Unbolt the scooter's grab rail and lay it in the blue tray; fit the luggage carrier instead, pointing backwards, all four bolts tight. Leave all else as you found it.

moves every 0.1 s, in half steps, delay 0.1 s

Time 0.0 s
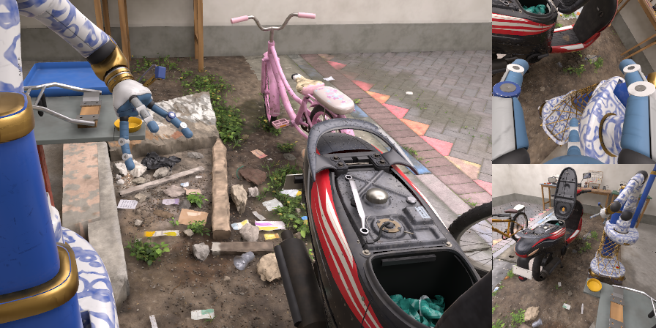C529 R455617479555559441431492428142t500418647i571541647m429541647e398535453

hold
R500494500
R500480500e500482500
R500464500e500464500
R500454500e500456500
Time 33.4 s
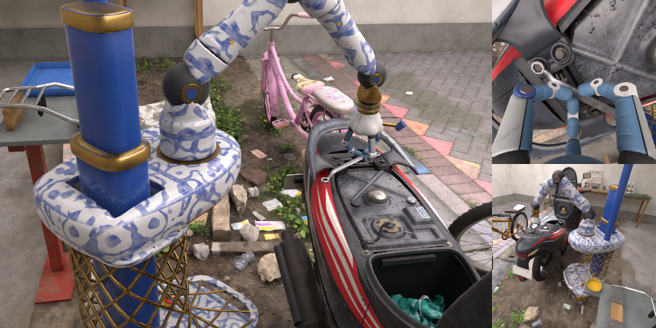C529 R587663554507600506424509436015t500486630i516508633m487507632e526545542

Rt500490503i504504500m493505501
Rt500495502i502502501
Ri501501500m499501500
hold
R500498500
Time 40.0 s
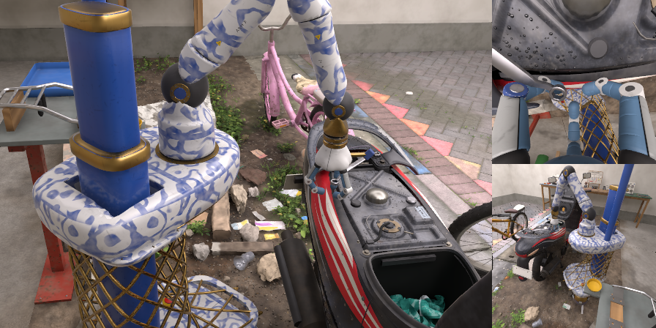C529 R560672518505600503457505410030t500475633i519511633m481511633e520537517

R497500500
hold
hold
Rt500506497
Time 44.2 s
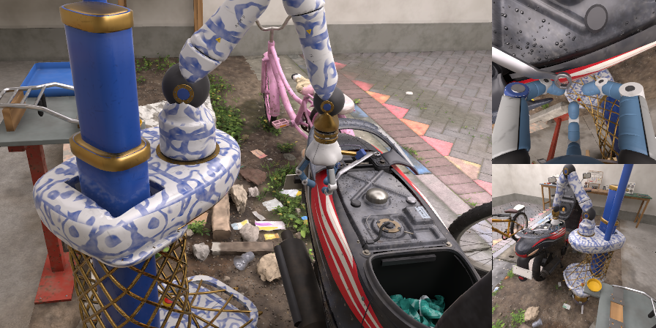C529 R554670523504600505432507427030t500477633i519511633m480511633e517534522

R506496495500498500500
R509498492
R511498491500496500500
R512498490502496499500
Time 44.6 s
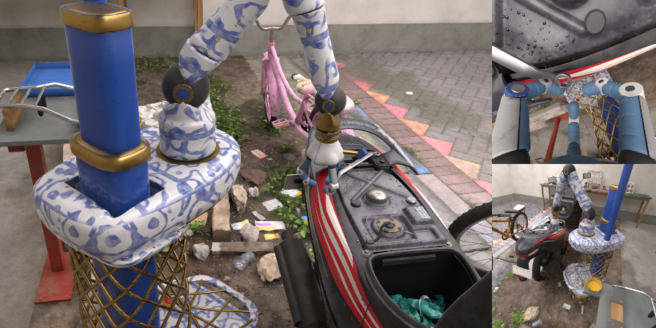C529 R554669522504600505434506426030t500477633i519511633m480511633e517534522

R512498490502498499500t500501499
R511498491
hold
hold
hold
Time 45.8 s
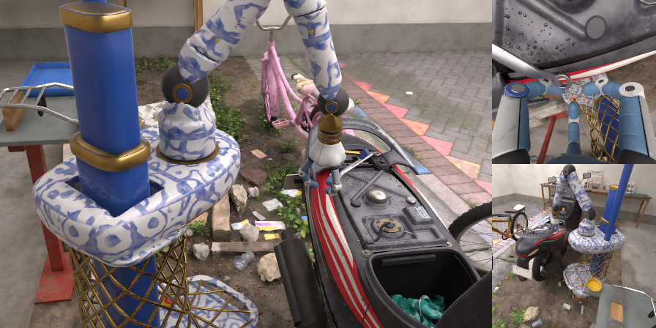C529 R555669521504600505438507422030t500477633i519511633m480511633e517535520

R524498479502500499500
R526498478
R527498479500504497500
hold
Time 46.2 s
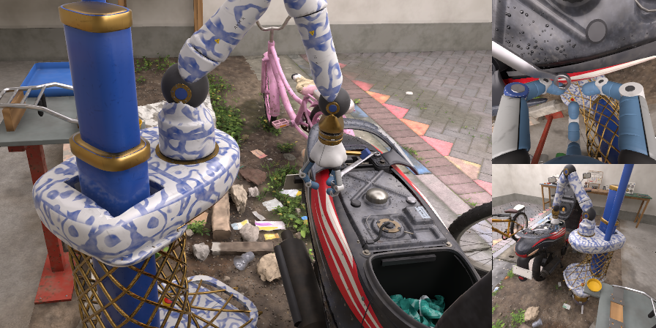C529 R556670520503600506441507419030t500477633i519511633m480511633e518535519

Rt500503498
hold
hold
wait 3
R527498476500508500500t500504498
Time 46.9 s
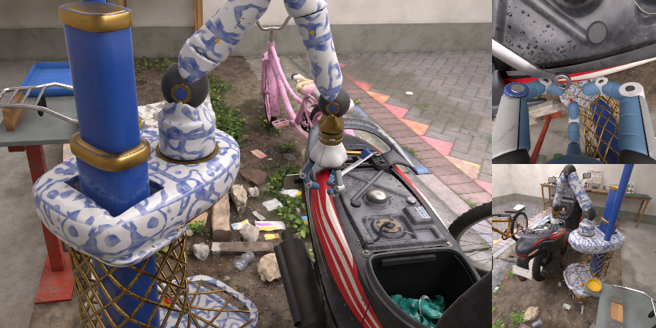C529 R556670520504600506442507419030t500477633i519511633m480511633e518535519

R530498474e506506482
R533498474502506499500e506506479
R535498473
R536498471502508499500
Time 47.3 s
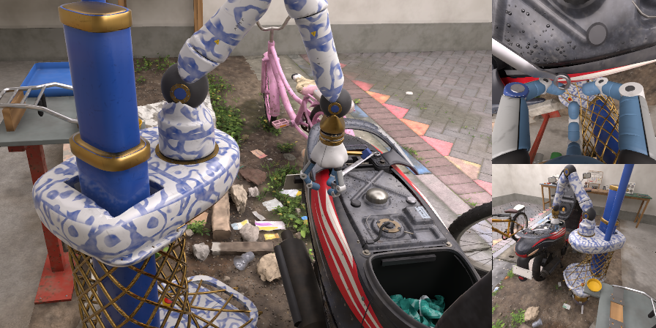C529 R556670520503600506445506417030t500476633i519511633m480511633e518536518

R538498470500508497500
R541498467500508497500t500505498
R545498466502506499500
R546498465502506499500
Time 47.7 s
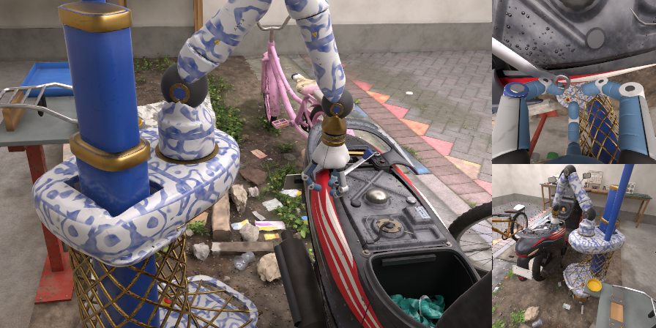C529 R558670518503600506448506415030t500476633i519511633m480511633e519536517

R546498465502506499500
R548498467500506497500t500506498
R549498465500504497500
R551498464502502499500
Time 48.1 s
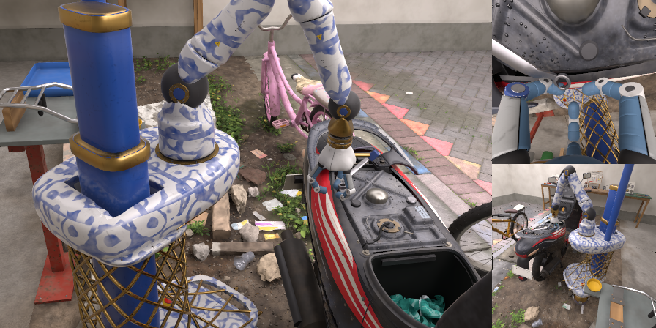C529 R561670515503600506452506412029t500478633i519511633m480511633e520537515

R552498465502500499500
R553498467502498499500
R552498468502498499500
R552498468502498499500
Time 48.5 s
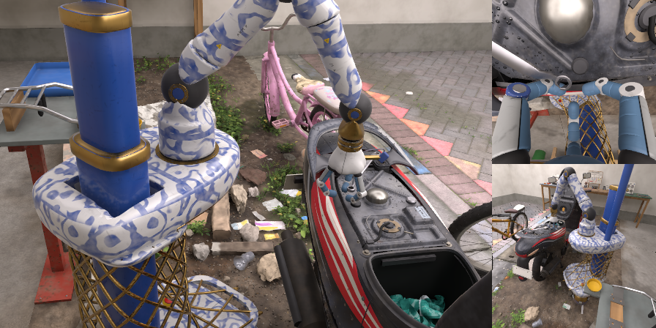C529 R568670511502600507460507409028t500479633i519511633m480511633e522540512

R549498471499498498500t500503498
R549498474499496498500
R546498476502494499500
R546498476502494499500t500502498
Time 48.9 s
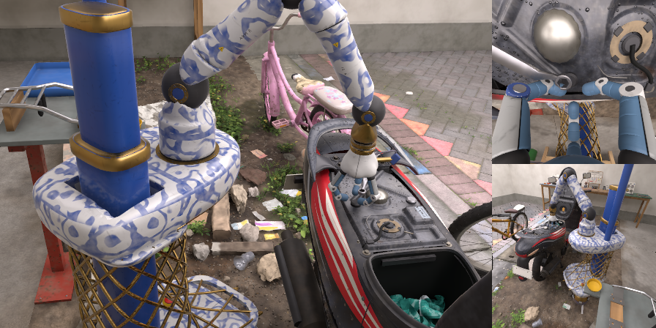C529 R575670507502600507467507406028t500479632i519511633m480511633e525543510

R541498480500494500500
R537498484500494500500
R531500487500496500500t500502499
R528500489502496499500
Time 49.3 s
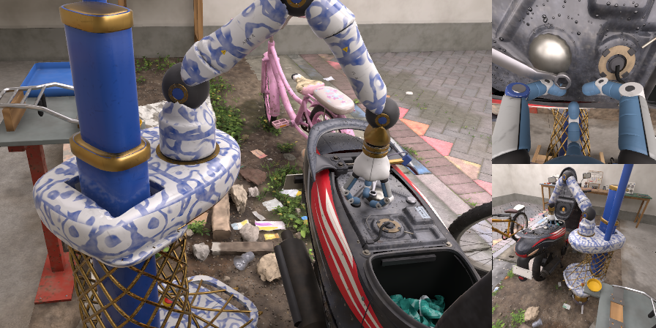C529 R580670505501600507473507404029t500478632i519511633m480511633e528546508

R522498492502496499500t500501499
R518498493500498500500
R515500495500498500500
R510500496
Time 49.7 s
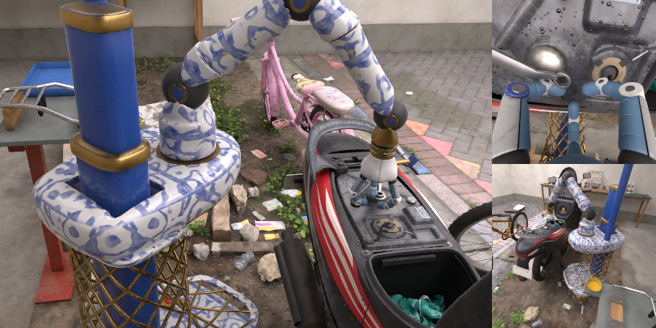C529 R584669504501600507476507403029t500478632i519511633m480511633e529547507

Rt500501500
Rt500499501
hold
hold
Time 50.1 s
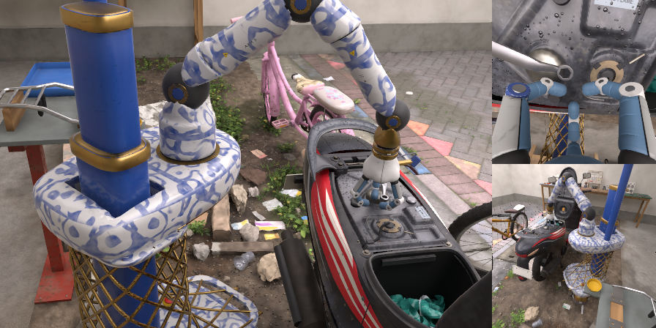C529 R584669504501600507476507403029t500478632i519511633m480511633e529548507

R494500502500502500500
R490500504500504500500
R485498505500506500500t500499500
R485498505500506500500
R490492504500504500500
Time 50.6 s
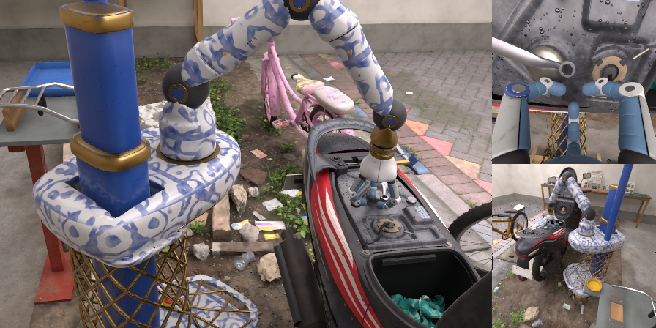C529 R582669505502600507473507404029t500478632i519511633m480511633e528546508

R496484501
R500476500e486486496
R501472502i501500500
R504478507
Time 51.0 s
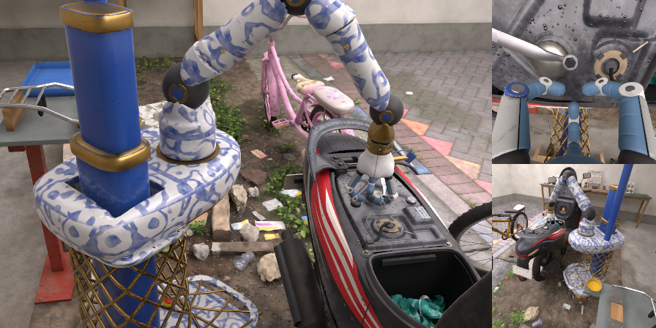C529 R581666505502600507472507404029t500477632i519511633m480511633e525543508

R509484519
R515484535
R519478550
R525476563503500500500
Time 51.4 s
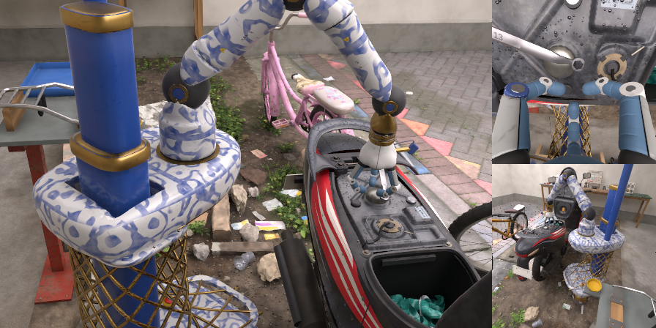C529 R583661511502600507472507404030t500477632i520511633m480511633e525542512

R530476574504498499500
R533482577511494498500
R534488579517490496500
R534494576522488494500e517520486
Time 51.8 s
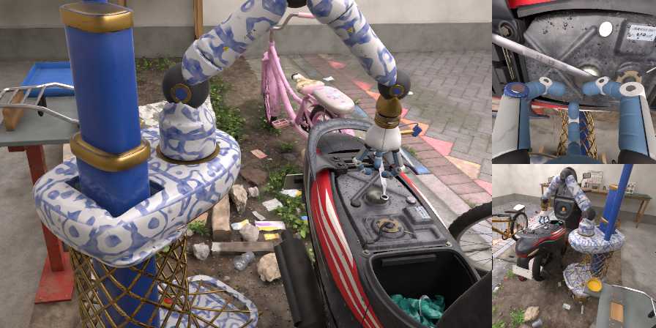C529 R590657527503599513475513404030t500477632i520511633m480511633e527543517

R534498576524486495500
R532502568524486495500
R529502557522488494500
R520500541516492497500
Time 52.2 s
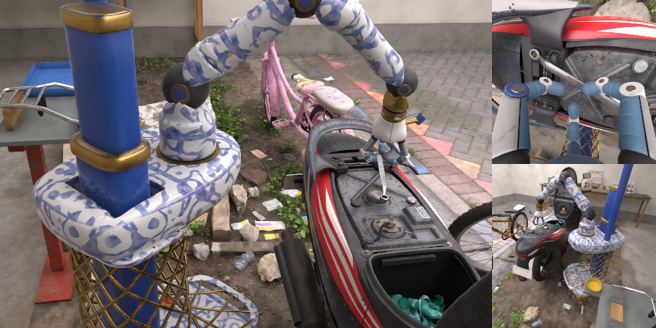C529 R598657544504595531486531406030t500477632i520511633m480511633e532549514

R511500525511496498500
R505500512506498498500
hold
hold
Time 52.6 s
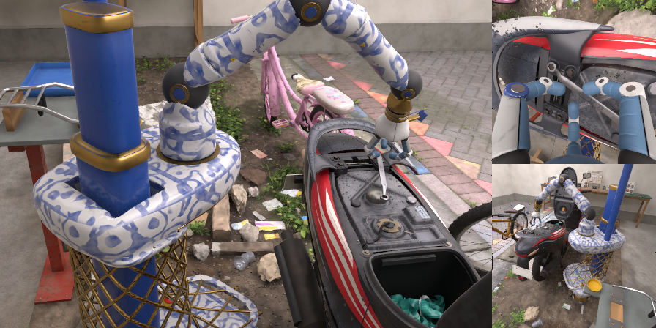C529 R600657548504593535489536407030t500477632i520511633m480511633e533551513

hold
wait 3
R497506500500502500500
R492512499500504500500
R489518499500506500500
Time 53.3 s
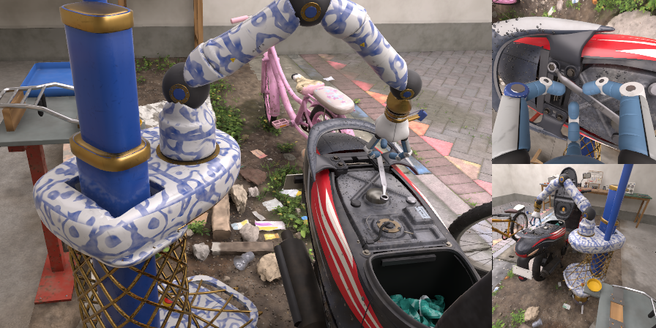C529 R599658548505593535487536407030t500477632i520511633m480511633e533551513

R489522499500506500500
R492524499500504500500
R497522500
R500516500
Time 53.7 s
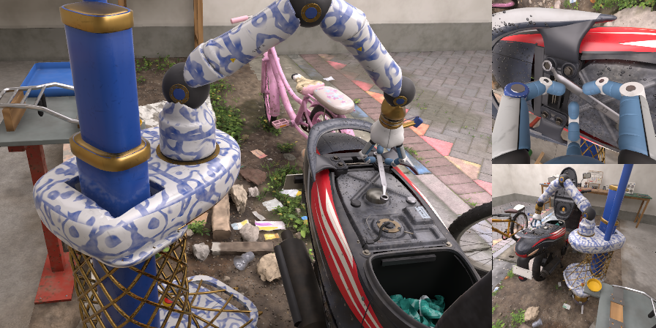C529 R597662548506593535484536408030t500477632i520511633m480511633e534552512

R500512500
hold
Rt500500501
Rt500502501i497499500m503499500
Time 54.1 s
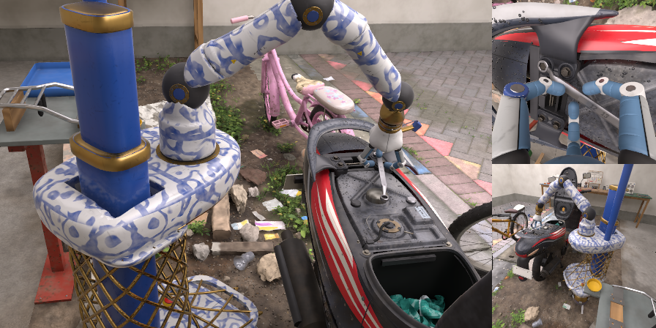C529 R597664548506593535485536408030t500477632i520511633m480511633e534553512

Rt500508501i495498500m505498500
Rt500510501
Rt500504500i498499500m505497500
Rt500503501i500500499m504497500
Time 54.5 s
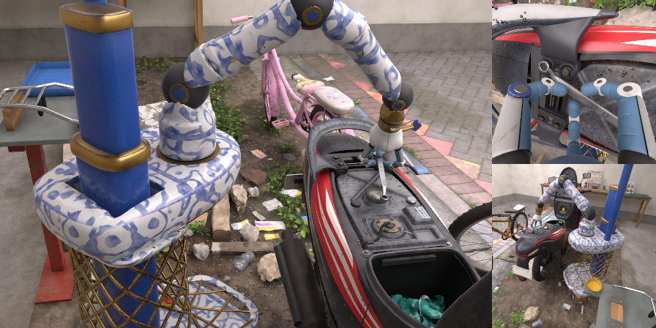C529 R597664548506593536485536408020t500483632i517510633m485509633e534552512

Rt500502501m504498500
Rt500502501
Rt500503501
Rt500499500i498499500m502499499
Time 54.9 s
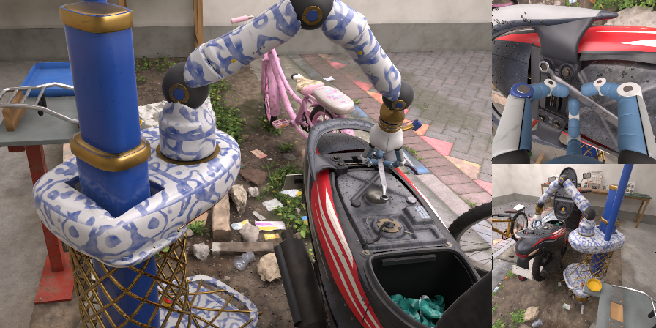C529 R597664548506593536485536408018t500484632i517510632m488507633e534552512

Rt500502498i495497497m505497496
Rt500505497i492495495m508495494
Ri491496494m509495493
Ri492497496m508496495
hold
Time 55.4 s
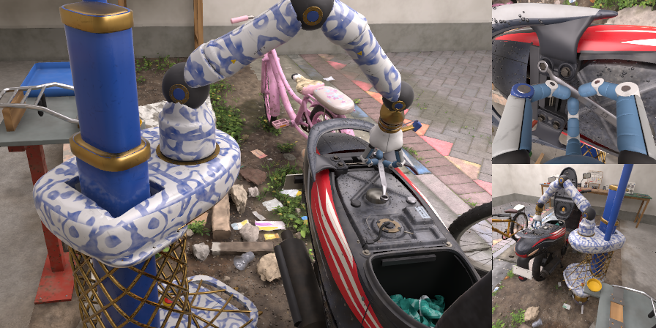C529 R597664547506593535485536408011t500487629i515507631m490504631e534553512

hold
R500498500496500501500
R499494498493500501500
R499492498493500501500
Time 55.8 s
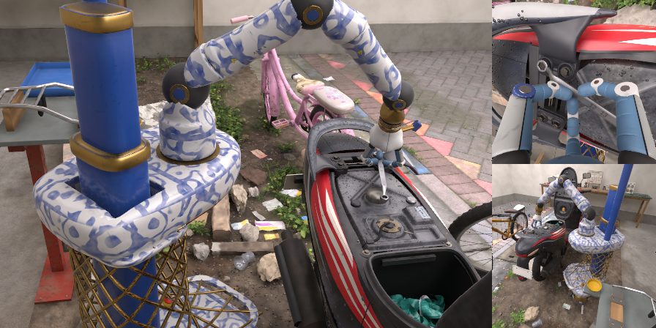C529 R597664547506594532484533407010t500488629i515506631m490503631e534552514

R500492500493500501500
R501494502494500502500
R500494503
R500494500
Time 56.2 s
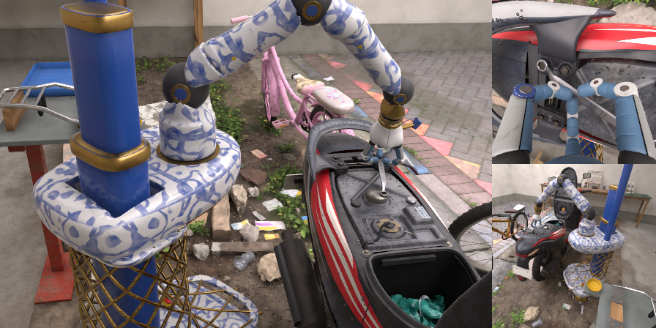C529 R597663547504595529484530406010t500488629i515506631m490503631e533551516

R500492497
R500492500499500498500
R501490502497500500500
R500486503494502502500
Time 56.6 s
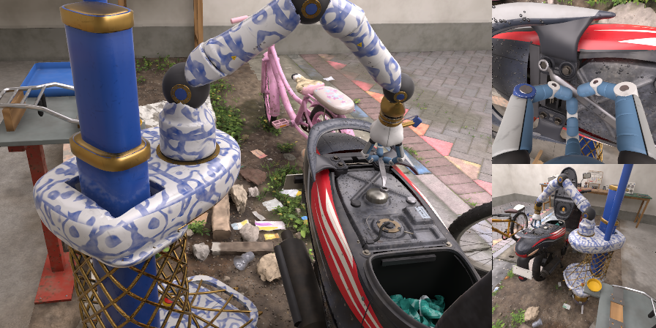C529 R597661548505596529484529406010t500488629i515505631m489503631e533550517

R500484500491502502500
R500484500493500501500
hold
R499498498500500500500i492498494
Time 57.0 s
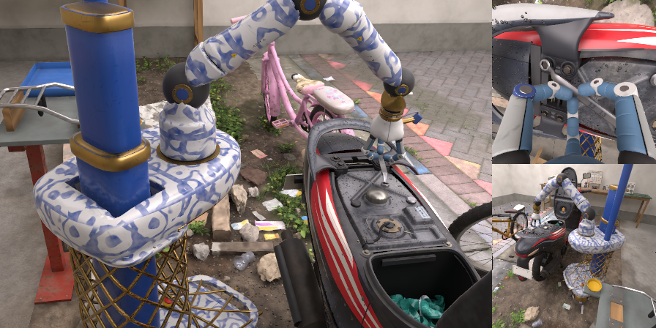C529 R597660548504597524483525404011t500488629i515507633m489504633e532549520

hold
hold
hold
hold
R500486500494500500500
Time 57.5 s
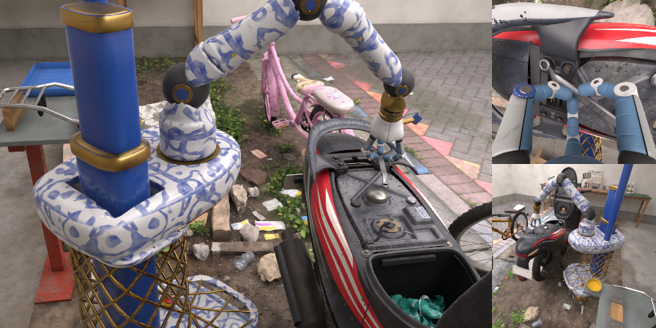C529 R597660548503597525483525405011t500488629i515506632m489504633e532550520

R500476500492500499500
R500474497492500499500
R499474498494500500500m509497492
R497490500t500503500i495498498m504499497
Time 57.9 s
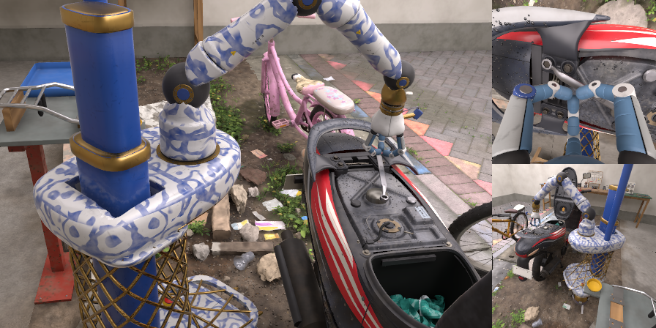C529 R597656548504598519483520403002t500488629i509505627m495502628e531547523

Ri498499500m501500499
Rt500497503i504503505m494504504
Rt500497503i503502504m494504504
Rt500495503i505503504m492505504
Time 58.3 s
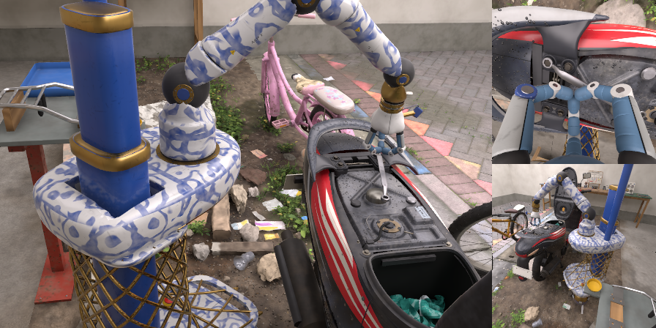C529 R597656548504598519484519403007t500488631i511506631m491505631e530547524

Rt500491501i508504502m490506502
R500498500t500490501i509505501m491505501
Rt500493500
hold
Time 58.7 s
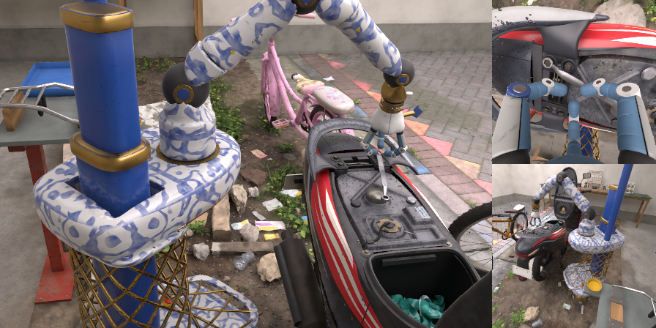C529 R597656548504598519484519403028t500478633i519511633m481511633e530547524

hold
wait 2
R500500500
R502502499504500499500
R503502500510500499500
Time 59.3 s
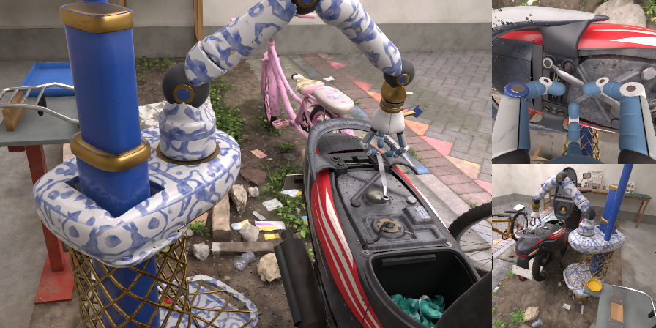C529 R597656548504598520484521404030t500477633i520512633m481511633e531547523

R504502499516500497500
R507502499519500497500
R506502498517500498500
R504502499514500498500
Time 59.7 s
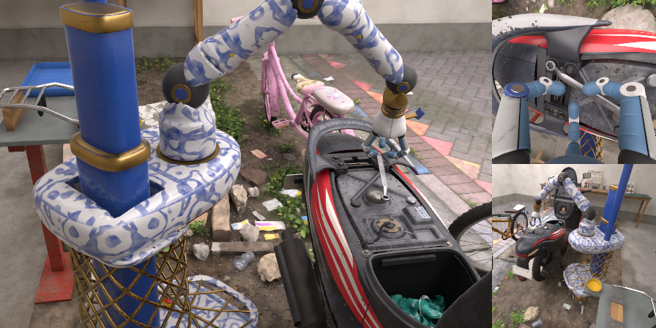C529 R598656548505595532484532407030t500477633i520512633m481511633e532549516

hold
hold
hold
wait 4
R497506500
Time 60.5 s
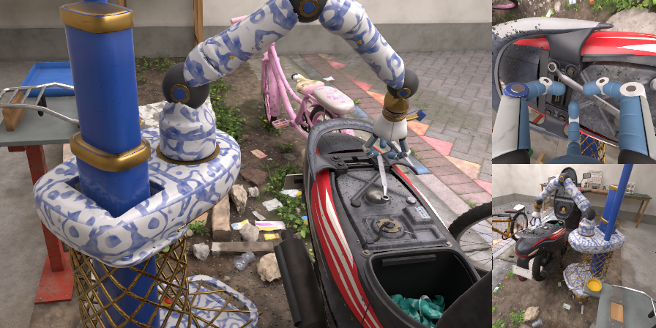C529 R599657548506594535484535408030t500477633i520512633m481511633e532549514

R494512500500498500500
R494520500
R494526500
R496526498
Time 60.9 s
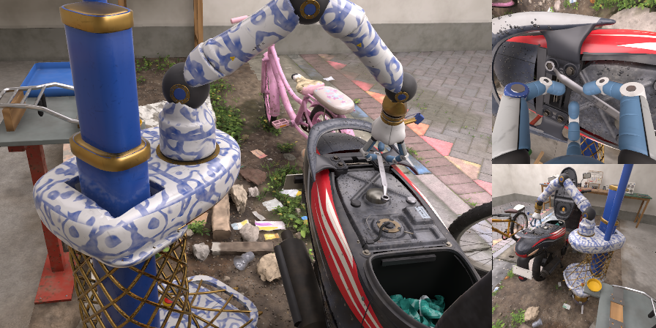C529 R598661548505594535485535408030t500477633i520512633m481511633e533551514

R499522498
R500516500502498499500
R498510501
R499506498500500500500
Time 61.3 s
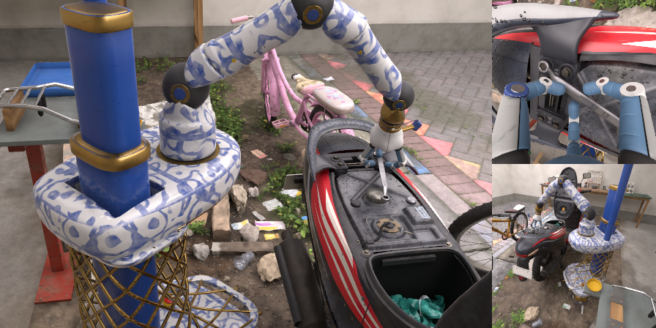C529 R597664548506593535486536408030t500477632i520512633m481511633e534553513

R500504500
hold
Rt500502501i497499500m503498500
Rt500508501i495497500m505497500
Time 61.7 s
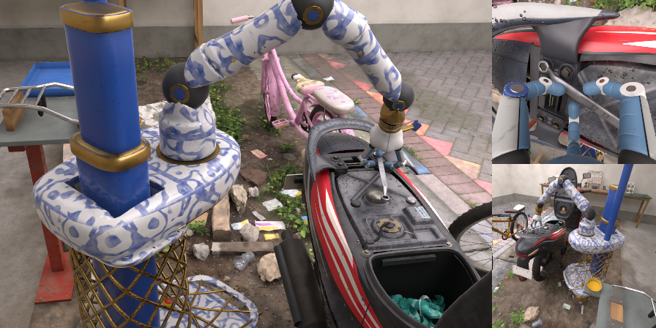C529 R597664548506593535486536408029t500477632i520511633m481511633e534553513

Rt500510501
Rt500504501i495497500m505497500
Rt500502500i500500499m504498499
Rt500502500
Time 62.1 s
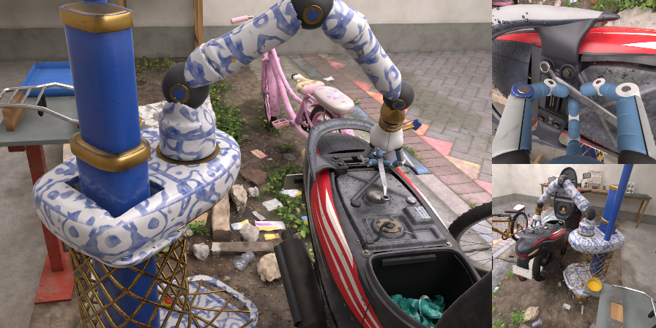C529 R598664548506593535486536408018t500483631i517509633m487507633e534552513

Ri501501499m502499500
Rt500503501m501500500
hold
Rt500503501
Rt500499500i497499498m504498498
Rt500502499i493497496m507496495
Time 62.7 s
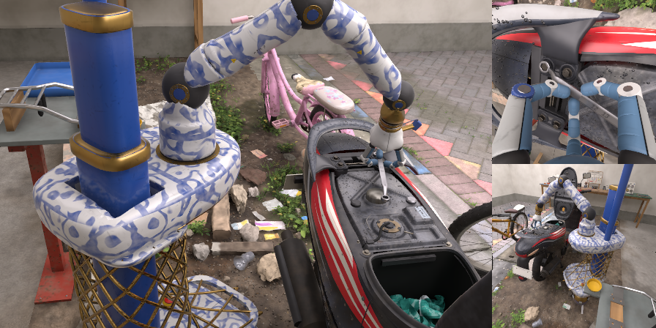C529 R597664548506593535486536408017t500485631i517510632m488507633e534552513

Rt500504498i490495494m509495493
Ri492496495
R499504498t500503499
hold
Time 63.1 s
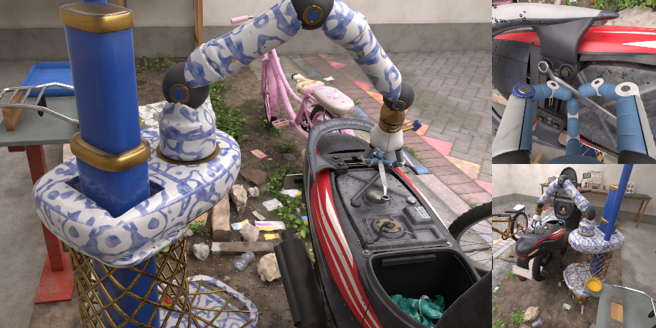C529 R597664548506593535486536408011t500488628i515507630m490504630e534553513

Rm507498496
Ri493498497
R499496498496500501500t500500501
R499492498493500501500
R499490498493500501500
R500490497493500501500
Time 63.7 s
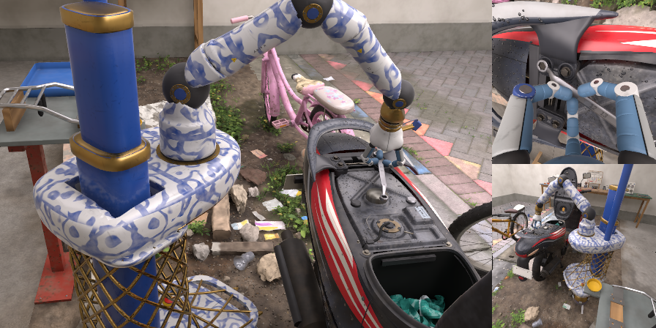C529 R597663547505595532486533407010t500488629i515506631m490503631e534551516

R501492502
R500494503496500501500m508499495
R500494500
R502494499
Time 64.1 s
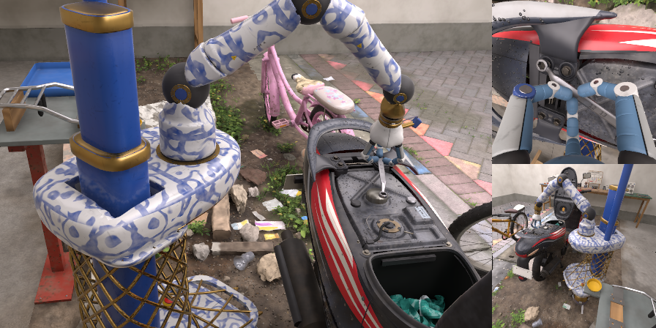C529 R597662547504596529486529405010t500489629i515506631m490503631e533551518

R500492500m507499496
R500490503497500500500t500497502i498501499m503501498
R500488503494500500500t500496503
R500486503493500501500
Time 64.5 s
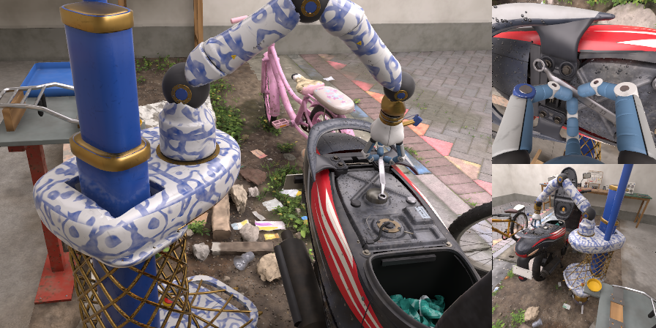C529 R597660548505596528486528405011t500488629i515507631m489503631e532549519

R500484500490500504500
R500482500489500502500t500500502i496499498m505499498
R500484500490500501500
R500486500493500501500
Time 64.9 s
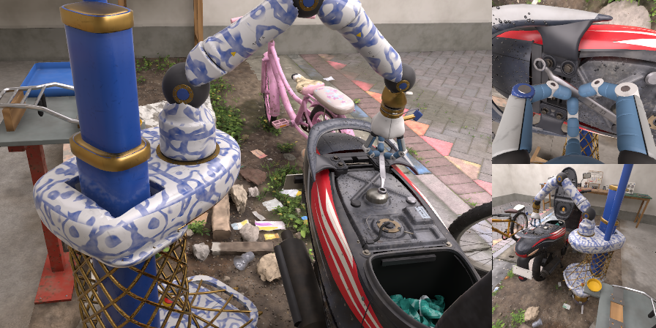C529 R597657548503598521485521403012t500487630i515508632m489504632e531548524

hold
R500496500
R500498500
hold
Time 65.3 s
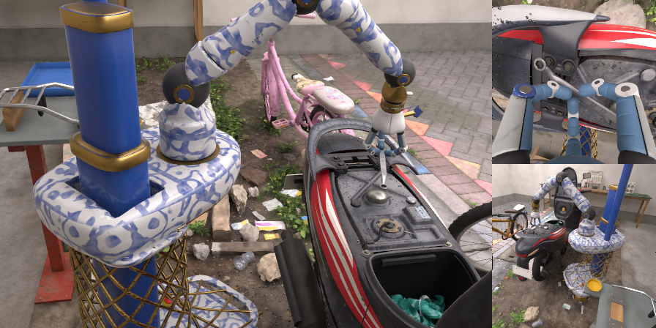C529 R597656548503598519485519403012t500488630i515508632m490505633e531547525

hold
R497498500500504500500
R496498498500508500500
R493498498500514500500
R489496499500518500500
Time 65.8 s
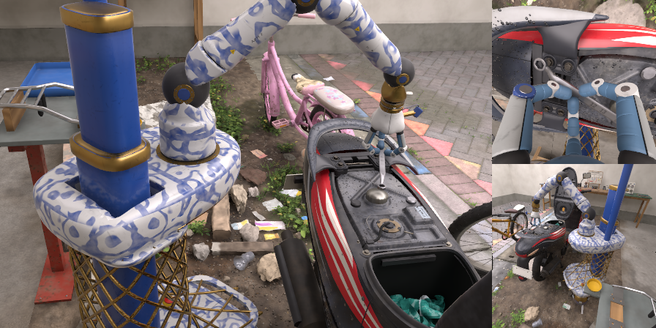C529 R597656547504598519479519404012t500488630i515508632m490505633e530546525

R486494499500524500500
R485496497498530501500
R483496499498532501500
R482496497500534500500e481482506
